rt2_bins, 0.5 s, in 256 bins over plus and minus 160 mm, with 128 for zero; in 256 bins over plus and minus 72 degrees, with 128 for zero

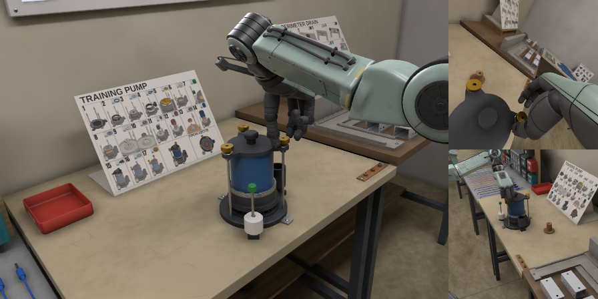R 681 -21 202, 0 0 -100, 15 -99 0, 45, tips 17 20 149, 31 84 150, 8 85 150, -13 49 79. Base. Camera 101 508 516, 78 -48 -40, -55 -83 -6

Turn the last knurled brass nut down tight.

0 132 109 128 128 128 128 175 129 133 127 128 128 128 128 128 128 128 128 128 128 128 128
